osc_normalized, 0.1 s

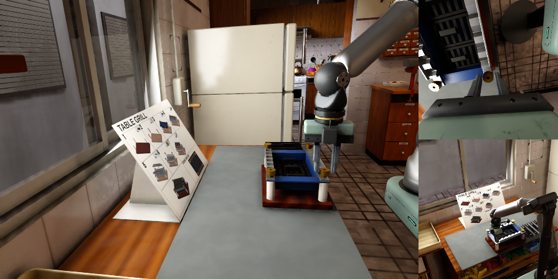R 396 172 126, 0 0 -100, -99 12 0, 29. Base. Camera 568 865 410, 17 -94 -29, -98 -17 -5

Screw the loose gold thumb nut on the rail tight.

[0.000, 0.000, 0.000, 0.000, -0.001, 0.313, 0.48, 0.000, 0.000, 0.000]
